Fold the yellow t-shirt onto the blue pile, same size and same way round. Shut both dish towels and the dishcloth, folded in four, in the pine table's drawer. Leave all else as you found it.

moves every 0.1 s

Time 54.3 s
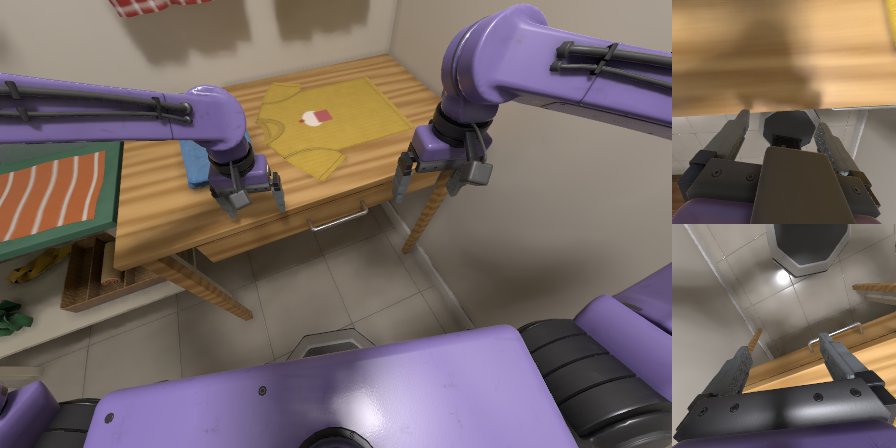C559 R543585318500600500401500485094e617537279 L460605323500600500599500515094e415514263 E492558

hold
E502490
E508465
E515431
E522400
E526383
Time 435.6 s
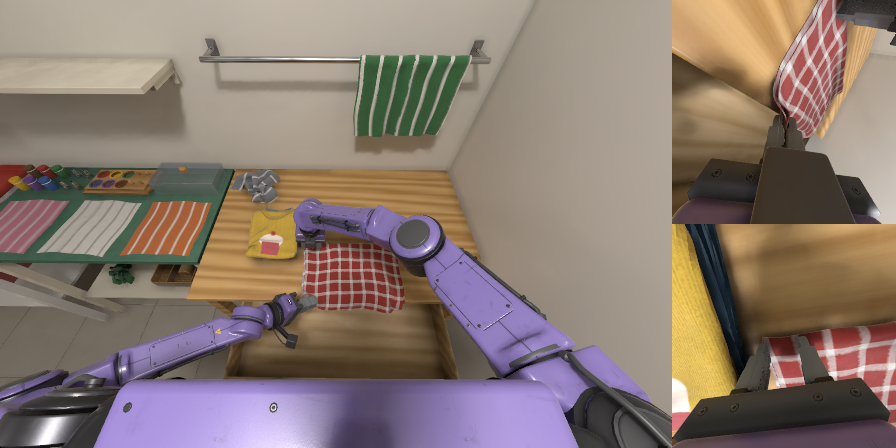C555 R480686355494599508600506500041e541593302 L485683305566562543552422534007e382616242 E500554

L497505498
L497504498
L497504498
hold
hold
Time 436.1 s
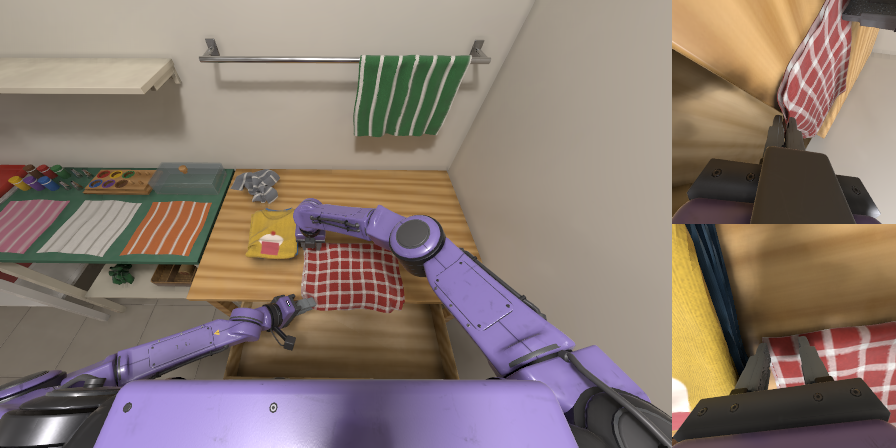C555 R480686355494599508600506500041e541593303 L484684305566562543552422533007e382616242 E500554

hold
hold
R498500500500500500496
R497500500500500500490
R496500500
R495499500500500500493
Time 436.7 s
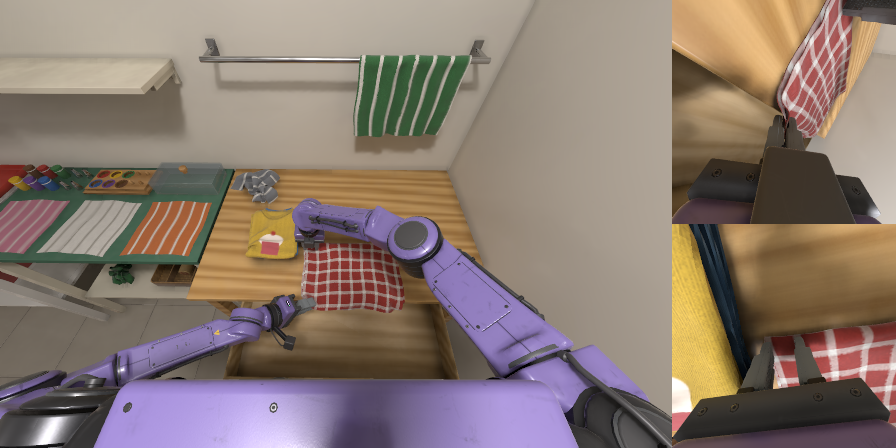C555 R480686355494599508600506500023e540593302 L484684305566562543552422533007e382616242 E500554

R495499500
R495500500500500500494
R496500500
R495500500500500500494
R495500500
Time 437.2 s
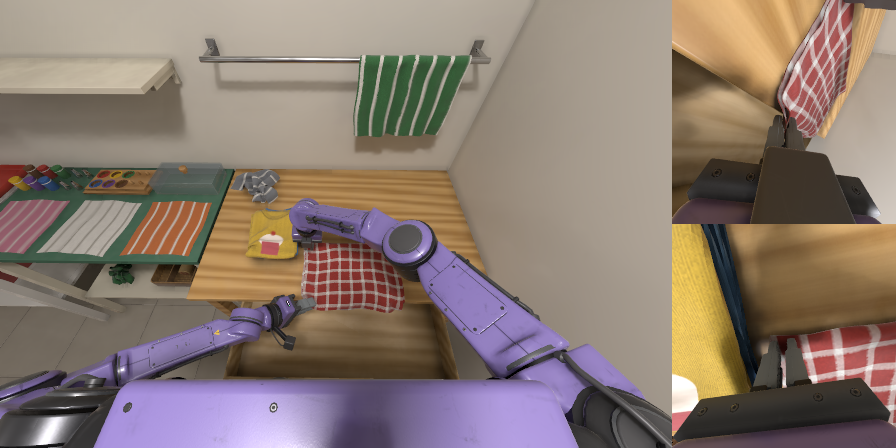C555 R477686355494599508600506500012e537594301 L484684305566562543552422533007e382616242 E500554

R495500500500500500496
R496500500
R496500500500500500495
hold
R497500500
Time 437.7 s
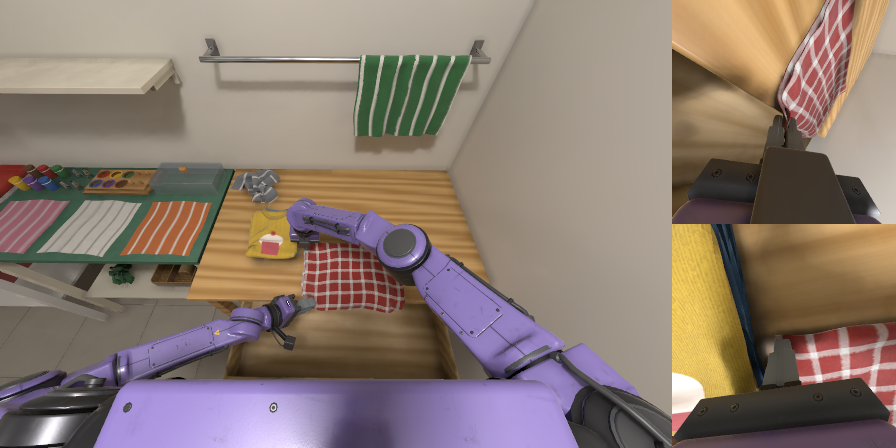C555 R476686355494600508600506500000e535595299 L484684305566562543552422533007e382616242 E500554

hold
hold
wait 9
R503500500
R505500500500500499500
R509499500
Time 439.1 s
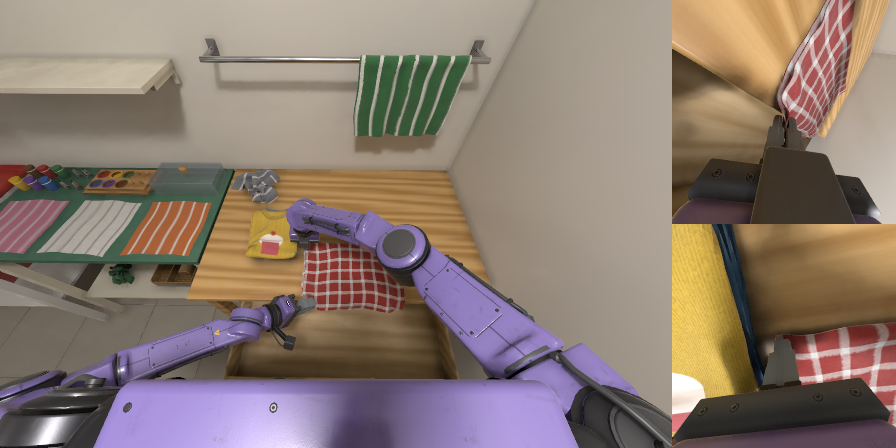C555 R476686355494600508600506500000e535595299 L484684305566562543552422533007e382616242 E500554

R510499500499500498510
R511496500499500497507
R508493500499500497511
R506489500499500497500
R504487500499500497529
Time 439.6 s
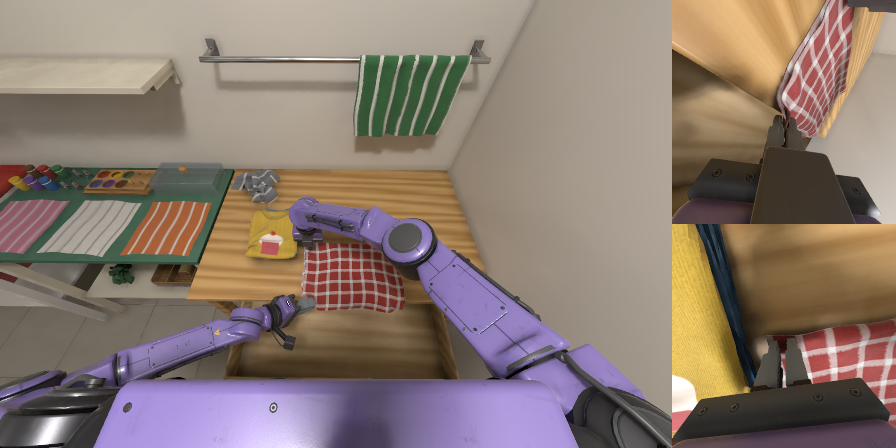C555 R480684355498600507600502500011e537593301 L484684305566562543552422533007e382616242 E500554

R505490499
R506496498499500498514
R506501498
R505504499
R503508499500500500500
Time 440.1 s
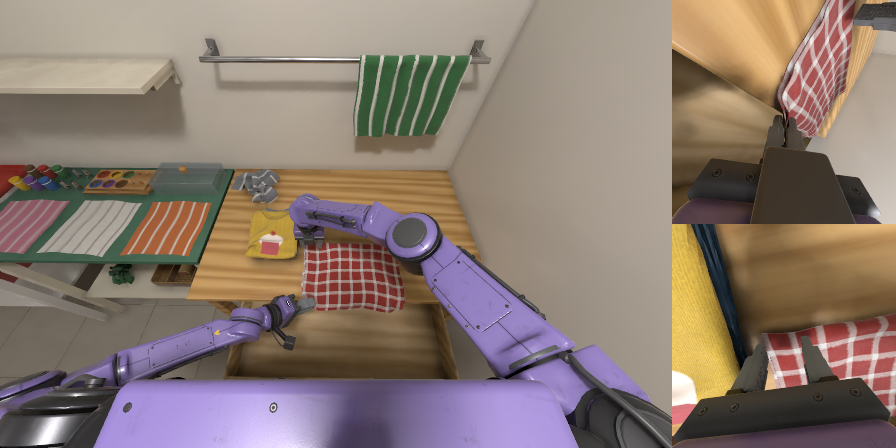C555 R482682355500600506600500500047e539591302 L484684305566562543552422533007e382616242 E500554

R502511499
R501511499
R500509500
hold
R500503500
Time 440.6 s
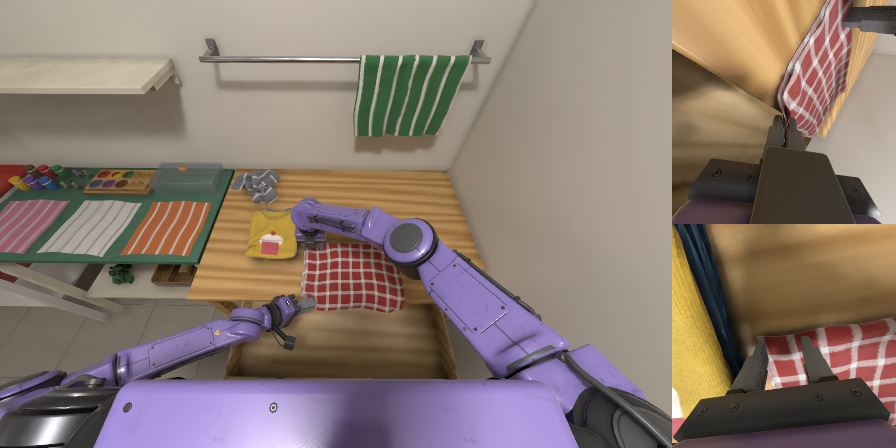C555 R482686355500600506600500500047e538593301 L484684305566562543552422533007e382616242 E500554

hold
hold
hold
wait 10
R499499500500500500497
R498498500500500500496
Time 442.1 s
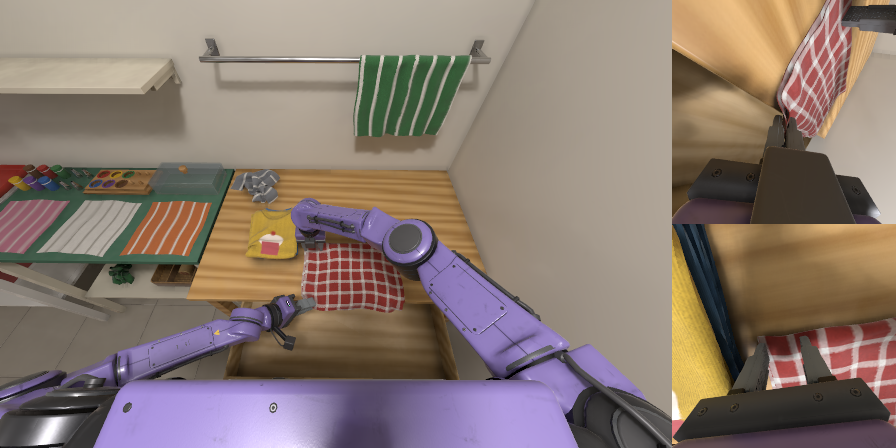C555 R482686355500600506600500500044e538593301 L484684305566562543552422533007e382616242 E500554

R497498501
R497499501
R498502500
R498504500
R499505500
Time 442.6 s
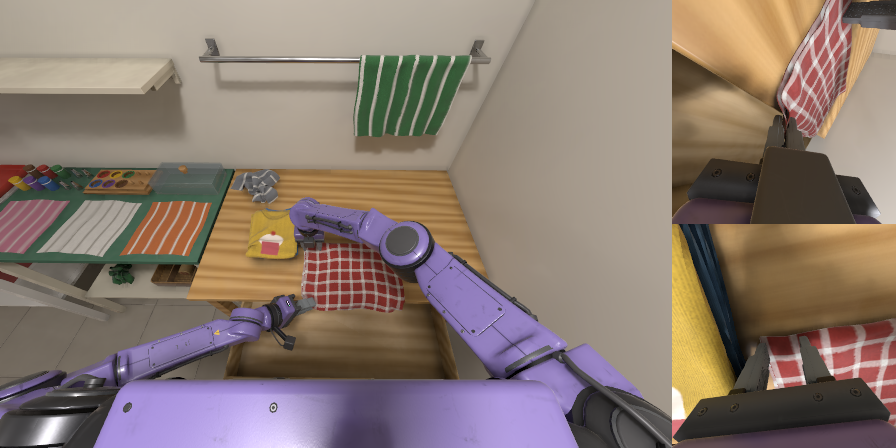C555 R481686355500600506600500500043e536594300 L484684305566562543552422533007e382616242 E500554

hold
hold
hold
hold
R500503500500500500495
hold
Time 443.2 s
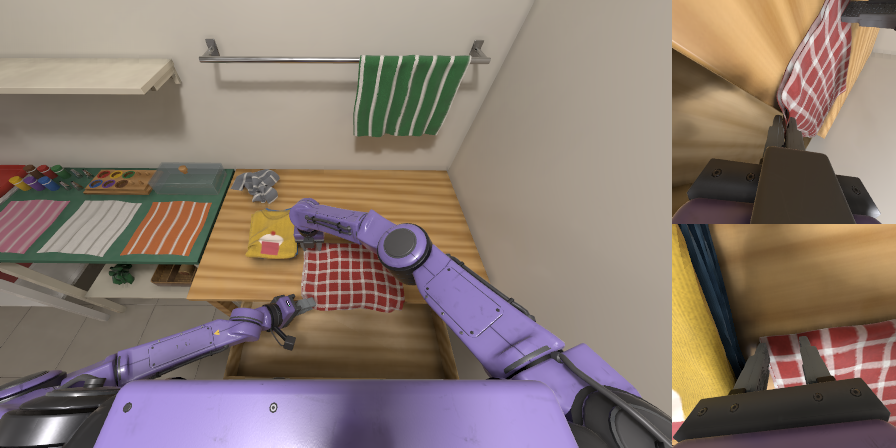C555 R481687355500600506600500500043e535595300 L484684305566562543552422533007e382616243 E500554

hold
hold
R500503500500500500494
hold
hold
hold
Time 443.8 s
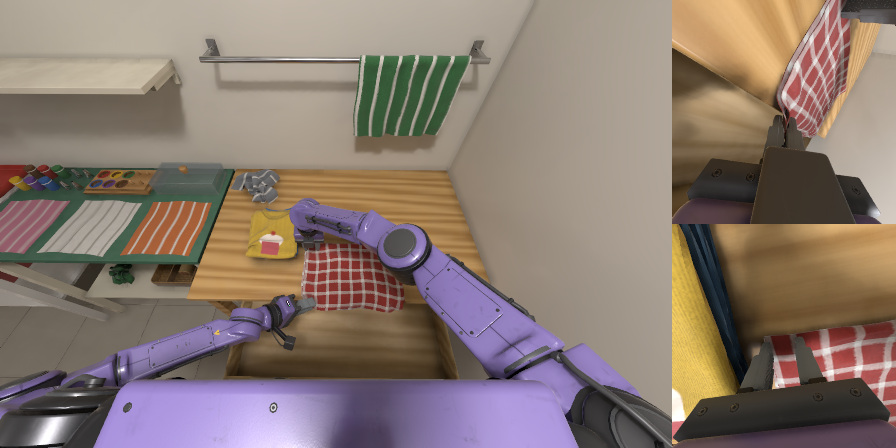C555 R481687355499600506600501500032e535595300 L484684305566562543552422533007e382616243 E500554

R501502500500500499495
hold
hold
R501503500
R501503500500500500494
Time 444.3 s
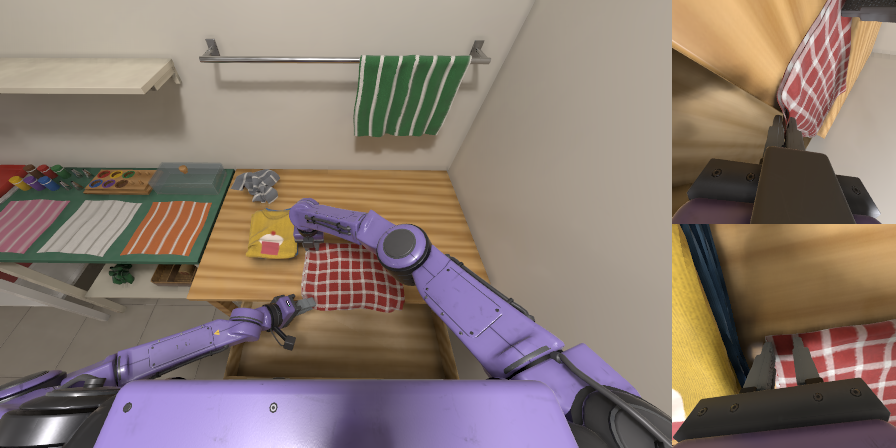C555 R481687355500600506600500500027e535595300 L484684305566562543552422533007e382616243 E500554

hold
hold
hold
R501503500500500500495
hold
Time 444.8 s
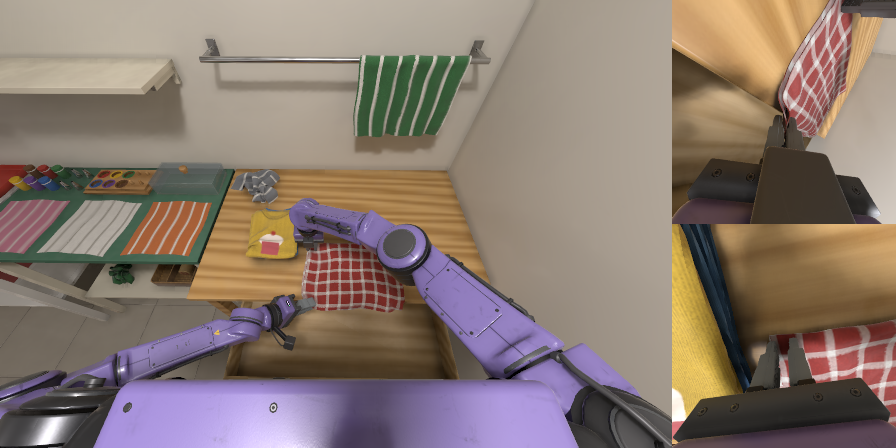C555 R481687355499600506600501500017e535595300 L484684305566562543552422533007e382616243 E500554

R501503500500500499497
hold
hold
hold
hold
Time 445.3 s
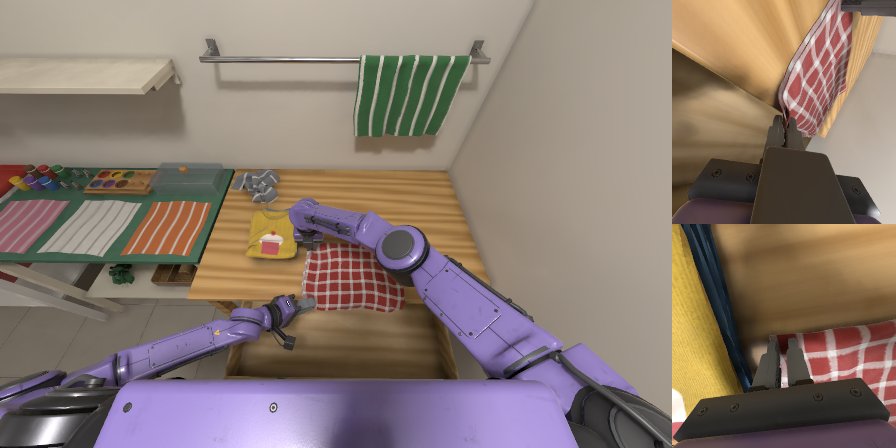C555 R480687355500600506600500500014e535595299 L484684305566562543552422533007e382616243 E500554

R502503500500500500497
hold
R502503500500500500497
hold
hold
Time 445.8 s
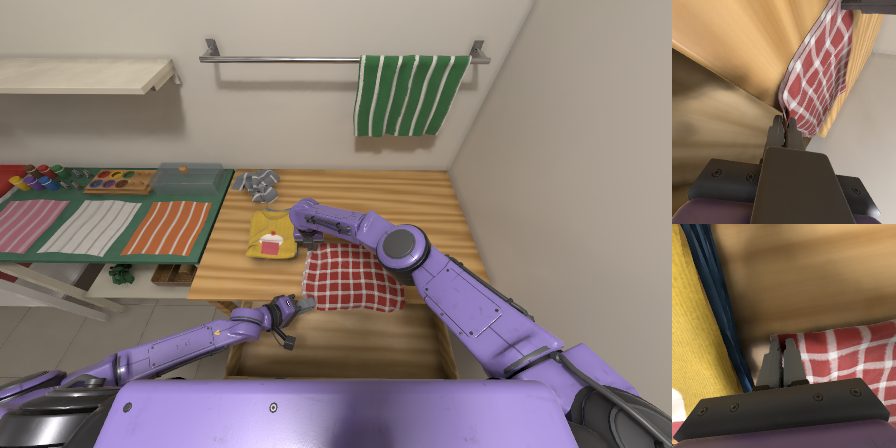C555 R480687355500600506600500500008e535595300 L484684305566562543552422533007e382616243 E500554

R502503500500500500497
hold
hold
hold
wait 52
R501501500500500499505
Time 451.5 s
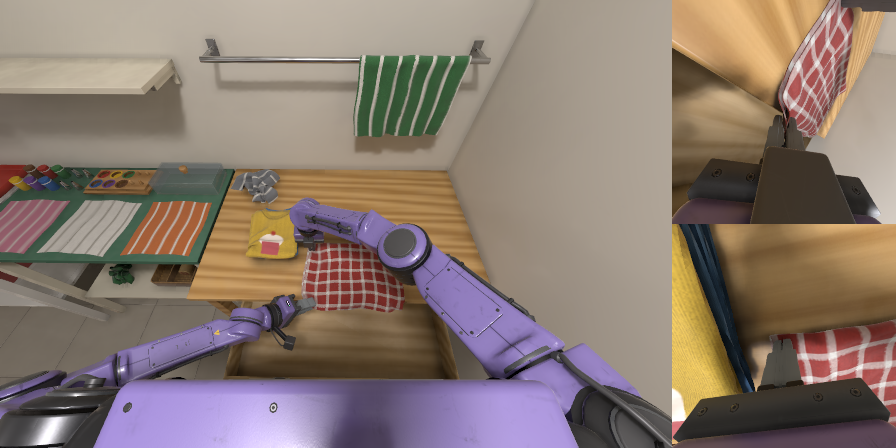C555 R481687355499600506600501500001e535595300 L484684305566562543552422533007e382616243 E500554

R501499500500500499508
R501495500
R501493500500500500540
R501493499500500500540
R501496497500500500514
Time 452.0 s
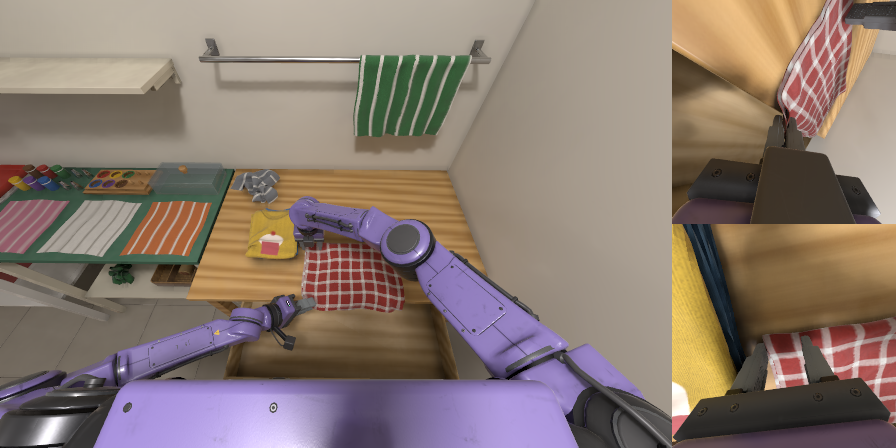C555 R481685355500600506600500500052e536593301 L484684305566562543552422533007e382616242 E500554

R501501498
R501506499
R500508500
R500507500
hold
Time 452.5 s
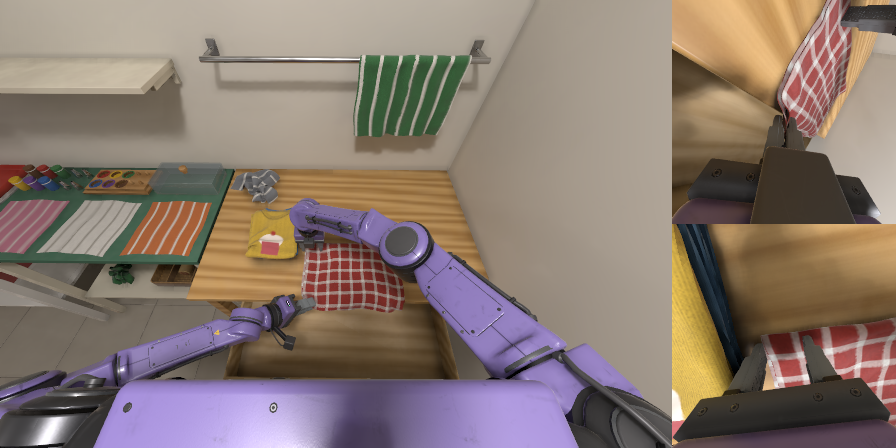C555 R481687355500600506600500500052e536594300 L484684305566562543552422533007e382616242 E500554

hold
hold
hold
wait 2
L501495501500500502500
L502489502500501504500
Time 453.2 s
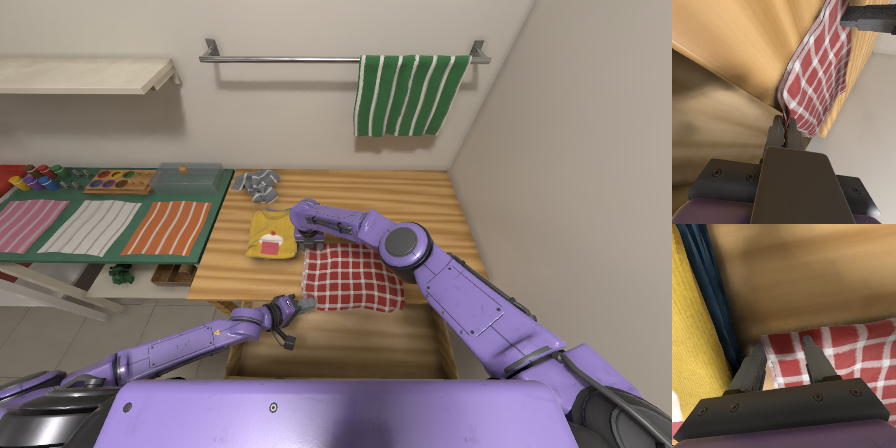C555 R481687355500600506600500500052e536594300 L484684305565563543553422533007e382616242 E500554

L503481504499503507500
L505475505499504509500
L507473506498504510500
L508473507499505511500
L510474507499505511500
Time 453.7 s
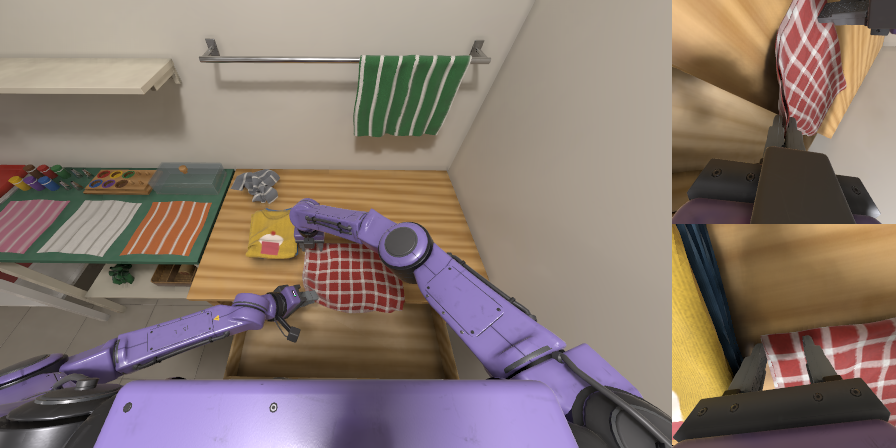C555 R481687355500600506600500500052e536594300 L487674307559571538564430531007e382614248 E500554

L511476508501505511500
L514477509501505511500
L516478511502505512500
L519478512502505512500
L520480513502505511500
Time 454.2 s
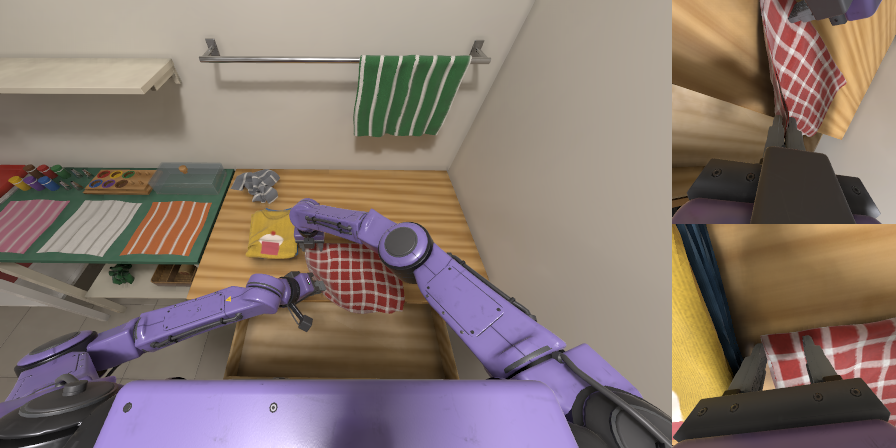C555 R481687355500600506600500500052e536594300 L493665311549579536577441525007e387617258 E500554

L518484511502505509500e524514524
L514488509501504507500
L509493505
hold
L501499500500500501500
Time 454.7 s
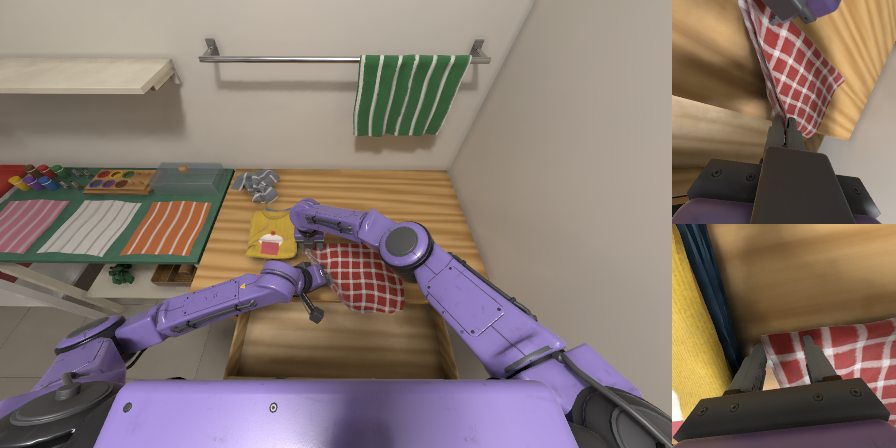C555 R481687355500600506600500500051e536594300 L497661314545582535582447521007e394621265 E500554

hold
hold
hold
hold
hold
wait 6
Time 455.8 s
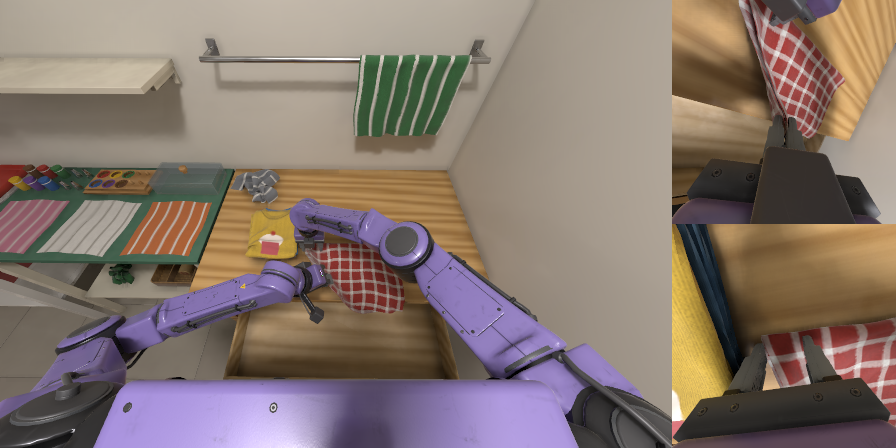C555 R481687355500600506600500500051e536594300 L497661314544582535582447521007e394621265 E500554

hold
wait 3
L503497500500500501500
L506495500500501502500
L509491501501501503500
L512488501501502503500
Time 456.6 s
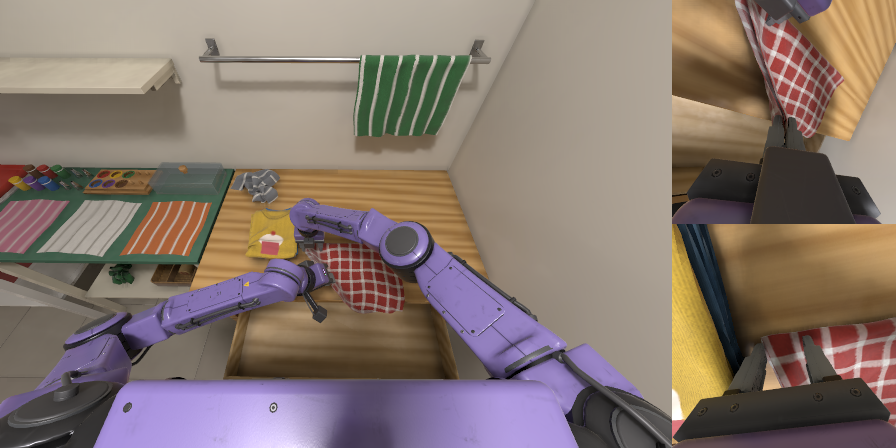C555 R481686355500600506600500500052e536594300 L499659314543583535583449520007e396622267 E500554

L513486501501502504500
L513486502501502504500
L511489502500502504500
L509491501500501503500
hold
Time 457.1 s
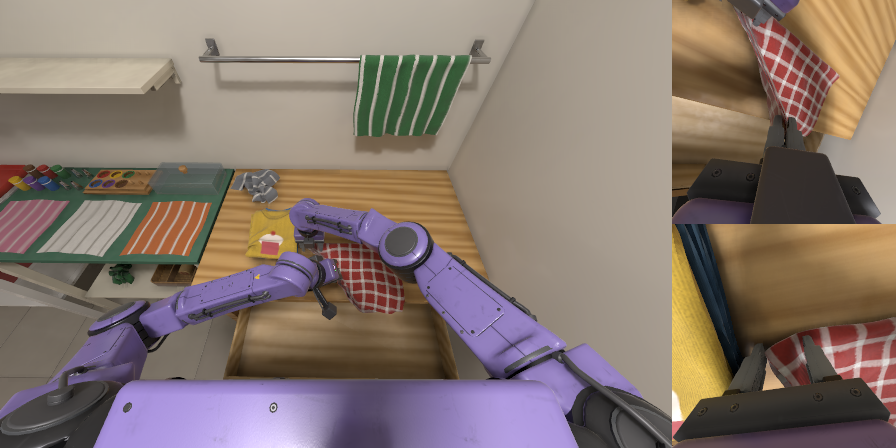C555 R481687355500600506600500500052e536594300 L503655315539585535586453518007e402623273 E500554

hold
hold
hold
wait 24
R501501500501500501493
R503501500501500501490
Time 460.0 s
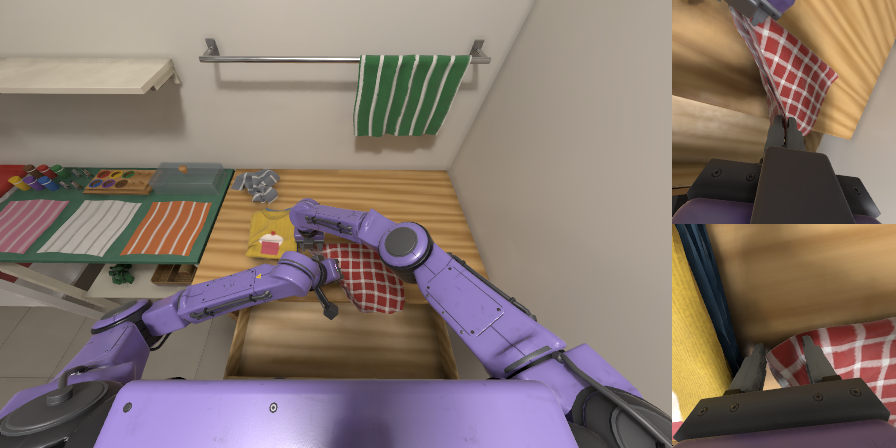C555 R481687355500600506600500500045e536594300 L504654315539585535586453518007e403623273 E500554

R504501500500500501494
R505501500500500500490
R505501501e507502502
R505501501500500500494
R506501501 L500500501
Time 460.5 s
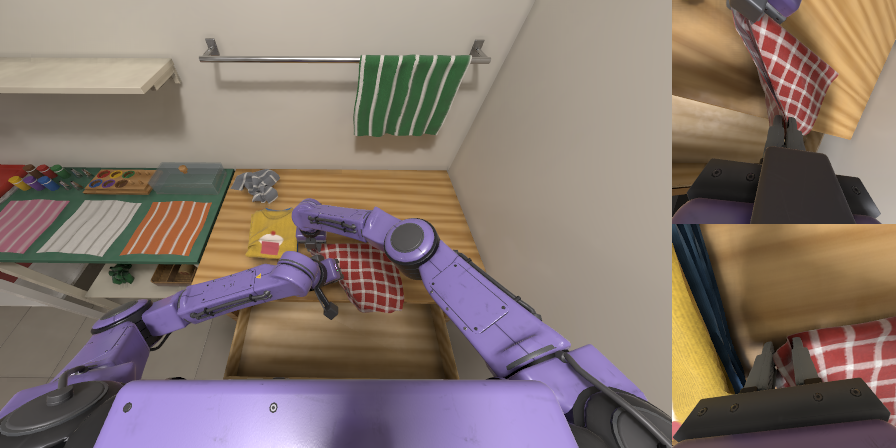C555 R483687354500600506600500500026e539594302 L504654315539585535586453518007e403623273 E500554

R506501501500500500493 L501500502
R506501501 L501501503
R505501501501500500494
R506501501 L500501502
R506501501501500500494 L500501502e501502497
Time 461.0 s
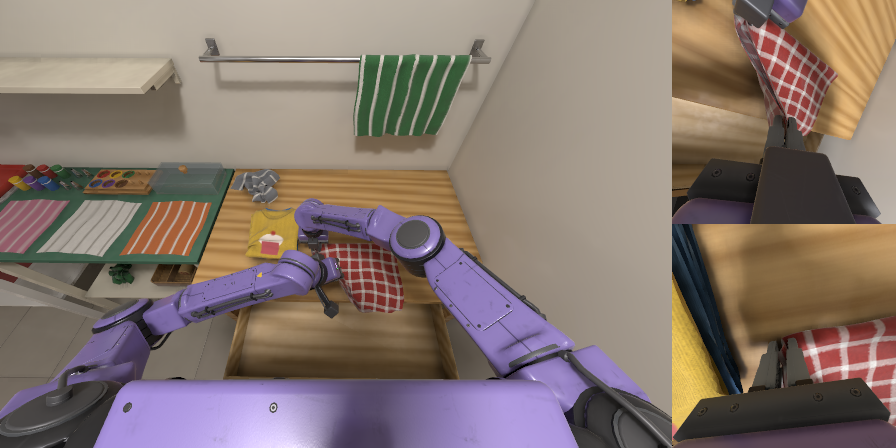C555 R485687354500600506600500500014e541593303 L504654315539585535586453518007e403623274 E500554

R506501501 L500501503
R505501501500500500495 L500501503
R504501500500500500495 L500501503
R502501500500500500495 L500501503
R501501500500500500495
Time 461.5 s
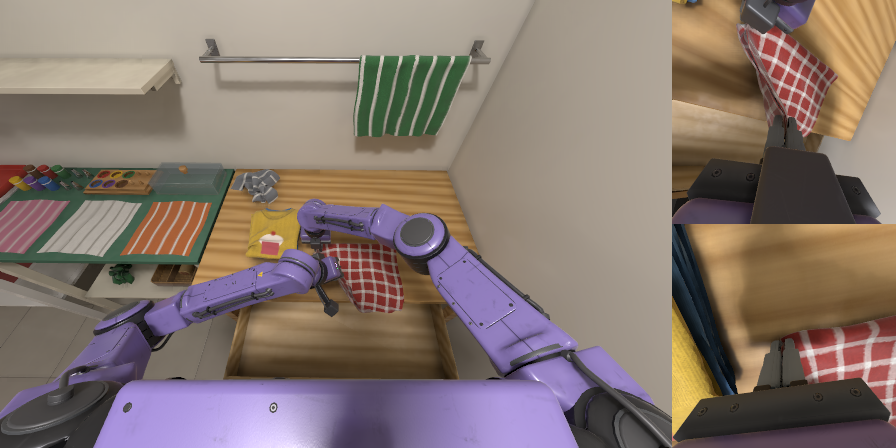C555 R486687355500600506600500500006e543592303 L504655316539585535586453518007e403624273 E500554

hold
hold
L500500500
hold
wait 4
R504494503 L498498498501502502500
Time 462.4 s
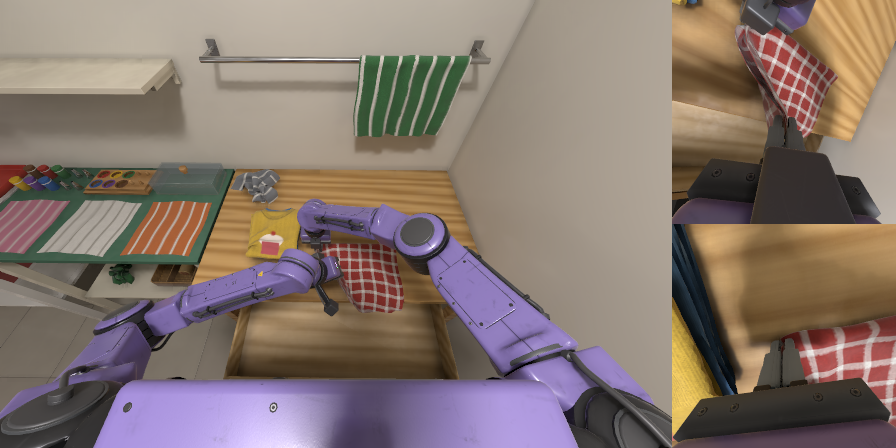C555 R486687355500600506600500500006e543592303 L504655317539585535586453518007e403624273 E500554

R507486505499501498500 L496497496502504505500
R511475509498502497500 L493494493503506508500
R514467510498503495500 L491492491503508511500
R517463511498504495500 L489489490504509512500
R518461510497504494500 L489487491504510513500
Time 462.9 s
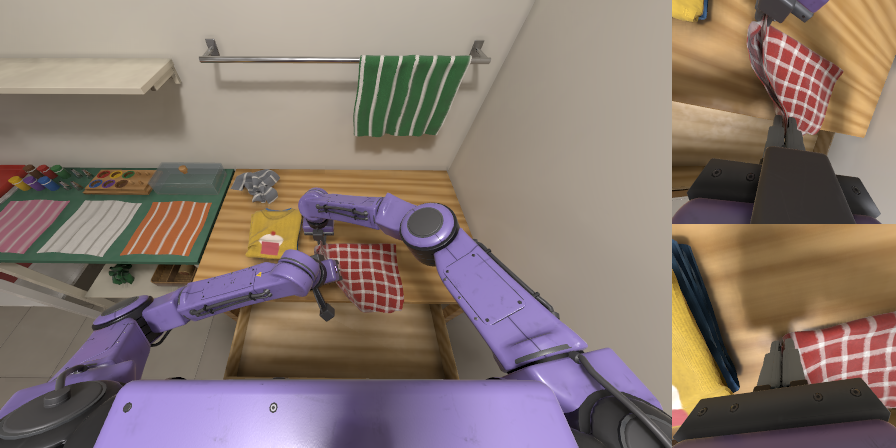C555 R491678357505600505600495497006e545586305 L501653314533588535592462509007e403622275 E500554

R519461509497504495500 L489487492504510513500e504494511
R519461507497504494500 L490486493504510514500e506495512
R520461505497504494500 L490485495504509513500
R520460503497504494500e512479504 L491483496504509513500
R520460501497507496500 L492481497503510510500
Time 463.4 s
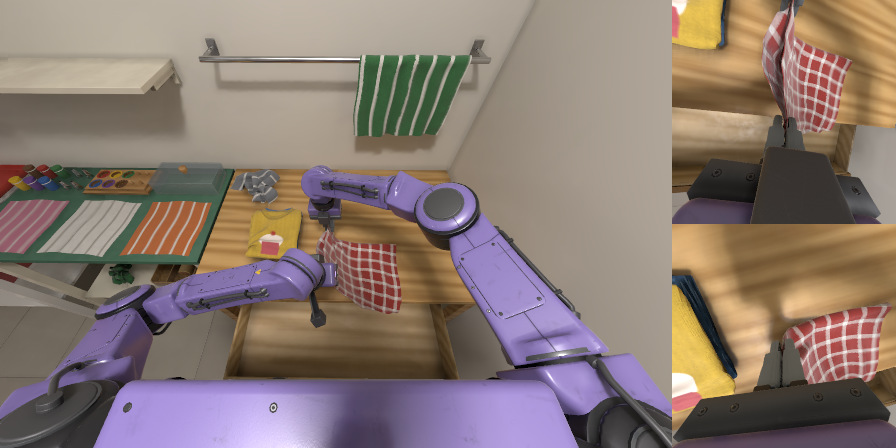C555 R498662360512599500599488492006e549576307 L497647311522590537598479494007e405619280 E500554

R520460500497509499500 L494480498502512508500
R521460499497512501500 L495477499500513505500
R521459497497513502500 L496476500499514503500e496487508
R521458496497514502500 L497473500499514502500e496486508
R522457495497515502500 L497472499499514502500e497486508
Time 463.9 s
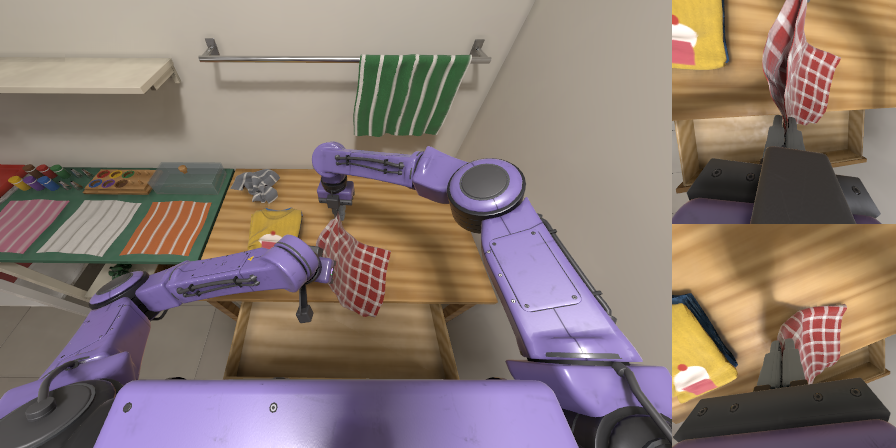C555 R507645360512599495597488477006e559565308 L495637311521592534596486476007e404613284 E500554

R522458494497515502500 L497470500499514502500e497483510
R522459493497515502500 L497470500499514502500e497483510
R521462493497515502500 L497470501499514502500e497482510
R521464493497515502500 L496471501499514502500e497483509
R519468493497515503500 L495473501499514502500e497484507
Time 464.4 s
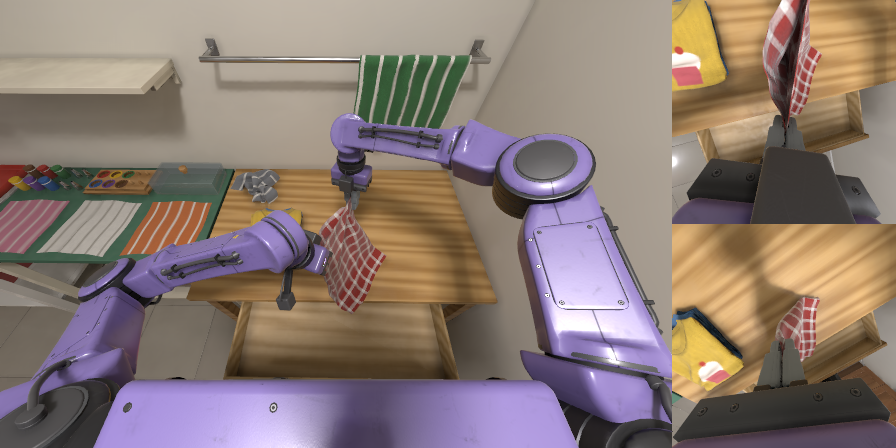C555 R515629358507599490590490458006e570554306 L493625311525593528590489458007e402606288 E500554

R518471492497515503500 L494475500500515502500e496486505
R516474491497515504500 L494477501502515502500e495489503
R515476491498516504500 L493479503503516501500e494494499
R514478490499517505500 L492481504504517500500e492496496
R513479489500518505500 L491482506505517500500e488493495
